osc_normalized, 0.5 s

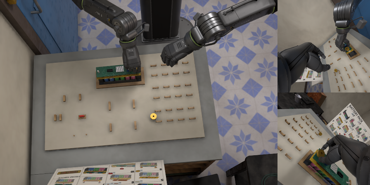R 427 -145 118, 0 0 -100, 99 13 0, 10, tips 9 24 104, 16 55 106, 6 38 58, -8 35 52, -18 33 47. L 484 -21 283, 12 -13 -98, -16 98 -15, 13, tips 12 -21 105, 13 -57 105, 6 -37 62, -8 -34 55, -18 -32 50. Base. Camera 961 -103 1364, -32 -3 -95, 7 100 -6

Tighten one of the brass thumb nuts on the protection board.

[0.000, -0.002, 0.000, 0.000, 0.000, 0.000, 0.56, -0.007, -0.105, 0.020, -0.012, 0.104, 0.022, 0.000, 0.000, 0.000, 0.000, 0.000, 0.000, 0.000, 0.000, 0.000, 0.000, -0.002, 0.000, 0.000, 0.000, 0.000, 0.67, 0.000, 0.000, 0.000, 0.000, 0.000, 0.000, 0.000, 0.000, 0.000, 0.000, 0.000, 0.000, 0.000, 0.000, 0.000, 0.000, 0.000, 0.000]
